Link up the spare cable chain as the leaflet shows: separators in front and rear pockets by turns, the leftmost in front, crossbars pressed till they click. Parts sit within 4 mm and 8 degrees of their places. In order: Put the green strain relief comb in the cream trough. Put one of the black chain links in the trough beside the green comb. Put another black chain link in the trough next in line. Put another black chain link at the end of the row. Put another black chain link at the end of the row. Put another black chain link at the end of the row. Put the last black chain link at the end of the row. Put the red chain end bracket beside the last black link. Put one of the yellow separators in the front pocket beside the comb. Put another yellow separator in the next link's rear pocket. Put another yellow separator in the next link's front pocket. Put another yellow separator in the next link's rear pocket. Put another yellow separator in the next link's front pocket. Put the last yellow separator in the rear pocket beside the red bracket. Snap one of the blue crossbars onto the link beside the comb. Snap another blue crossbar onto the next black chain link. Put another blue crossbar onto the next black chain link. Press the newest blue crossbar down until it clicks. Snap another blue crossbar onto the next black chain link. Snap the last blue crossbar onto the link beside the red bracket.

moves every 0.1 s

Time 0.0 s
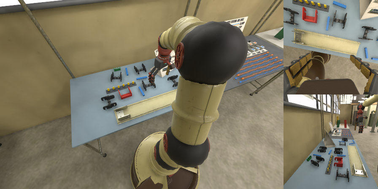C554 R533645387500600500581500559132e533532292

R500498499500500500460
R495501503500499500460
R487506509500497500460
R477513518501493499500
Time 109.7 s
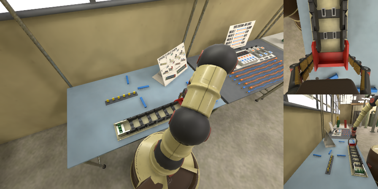C554 R593714378500600501463499593109e564560323

R500504499
R500504499
R500504499
R500504498
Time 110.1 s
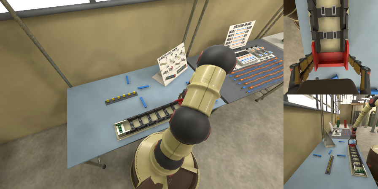C554 R593716378500600501463499593109e564561325

R499504498
R499504498
R500504499
R500504499
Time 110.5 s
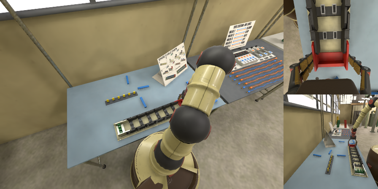C554 R593719378500600501463500593109e565563326

R500503499
hold
hold
R500498499
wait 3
R500498499500500500513
hold
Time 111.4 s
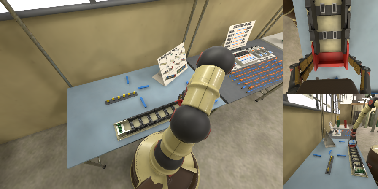C554 R593720378500600501463499593109e565563326

hold
hold
hold
hold
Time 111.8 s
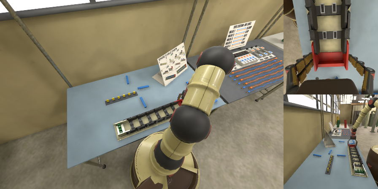C554 R593720378500600501463499593122e565563326

R499496498
R500486499
R498473499
R490457501
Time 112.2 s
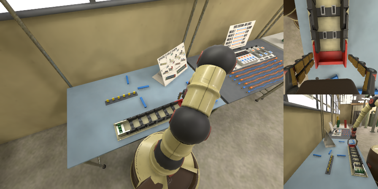C554 R593715378500600501463499593123e564560323

R477451501500500500460
R457457506500500500460
R440472508499500501460
R429487510
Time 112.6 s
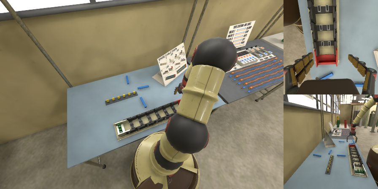C554 R581700380501600501464499593123e552551317

R428494511500499501500
R427499510500499501460
R427499510500500502460
R426499510500500502460
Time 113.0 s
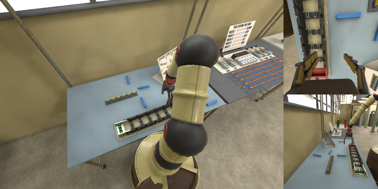C554 R553698384502600500463500593096e540549317

R426499510501500502460
R426499510501499501460
R426498510500500501460
R426498511500500502460
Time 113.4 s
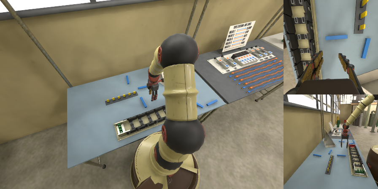C554 R521698389502600500463500593055e528550320

R426499511500500502465
R426500510
R426499510
R426499510
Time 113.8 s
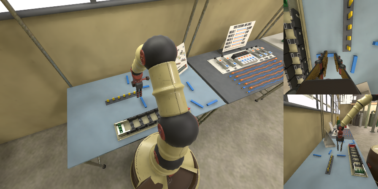C554 R495698393501600500463500593023e515553324

R427499510
R428501510
R430503510
R439509508
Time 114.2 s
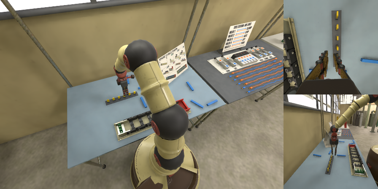C554 R463698398501600500463500593020e501560328

R452514507
R470518504
R485518502
R495511500
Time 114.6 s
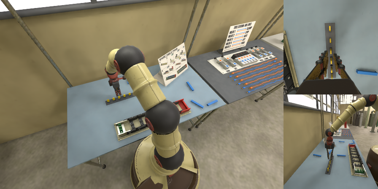C554 R449705399501600500463500593020e493567332

hold
hold
R502499499
hold
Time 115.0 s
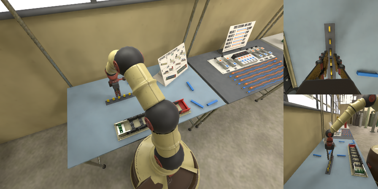C554 R449706400500600500463500593020e493567333

hold
hold
R502499500
hold
hold
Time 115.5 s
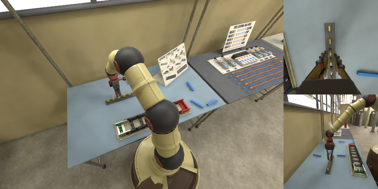C554 R449706400500600500463500593020e493568333

R501498500
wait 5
R501509499
R501520499
R501525498
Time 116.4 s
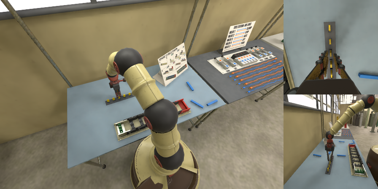C554 R449710400500600500463500593020e492570335

R501519500
R501509499
hold
R501498499
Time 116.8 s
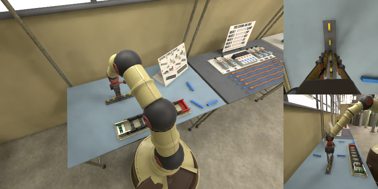C554 R449715399500600500463500593020e491573336

R501498500500499500480
R501499500
R501499500500500500500
hold
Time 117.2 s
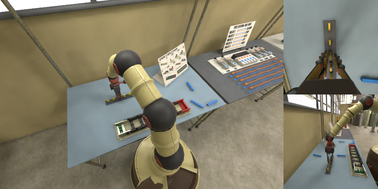C554 R449716400500600500463500593019e491573336

hold
hold
hold
hold
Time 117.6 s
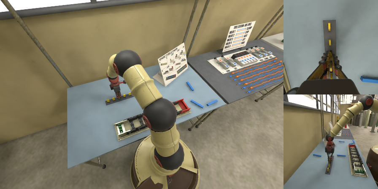C554 R449716400500600500463500593006e491573336

hold
hold
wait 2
R501487499
R502474498
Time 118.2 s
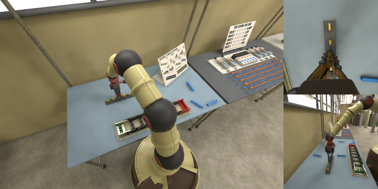C554 R449713399500600500463500593005e491572335

R505460491
R512457479
R520463462
R527475449
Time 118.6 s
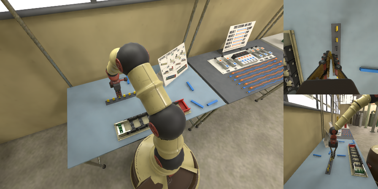C554 R454698389500600501463499593005e497560325

R531488441
R532495439
R532499439
R532499439
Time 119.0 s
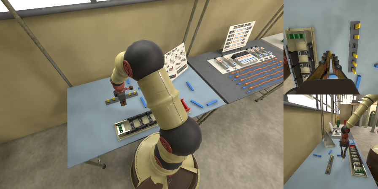C554 R466696366500600501463499593005e506549310

R533500438
R533500438
R532504440
R530508445
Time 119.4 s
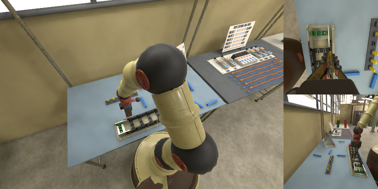C554 R477697345500600501463499593005e514543295

R525517455
R518522467
R510524481
R505520492
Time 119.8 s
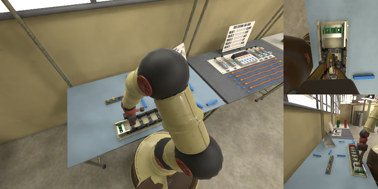C553 R485707331500600500463500593005e515544293

R502511498
R502503499500500501500
hold
hold
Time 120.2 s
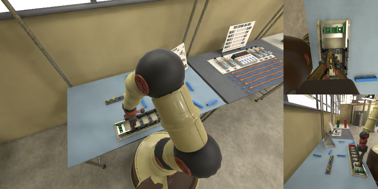C554 R485709330500600500463500593005e514546295

hold
hold
hold
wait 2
R501499499
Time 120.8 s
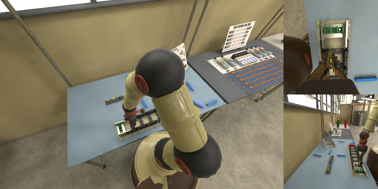C554 R485709330500600500463500593005e514546295

R501500498501500500500
R501502498
R501504499501500501500
R501505500
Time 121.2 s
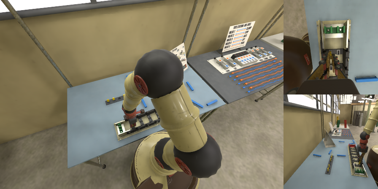C554 R485710330500600501463499593005e513546295

R502505500
R502505500
R501505500
R501505500
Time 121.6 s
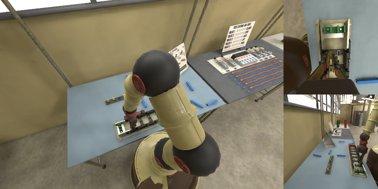C554 R485713330499600501463499593005e512548297

R501504500
R501504500
hold
R501501499
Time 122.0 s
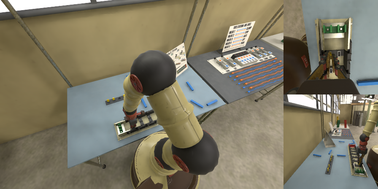C554 R485714330499600501463499593005e511549298

R501499500
hold
hold
hold
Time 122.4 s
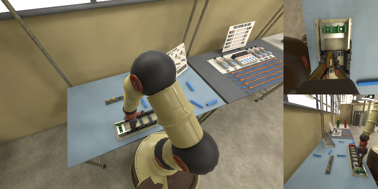C554 R485714330499600501463499593005e511549298

hold
hold
R501499500500500500510
R501499500500500500509
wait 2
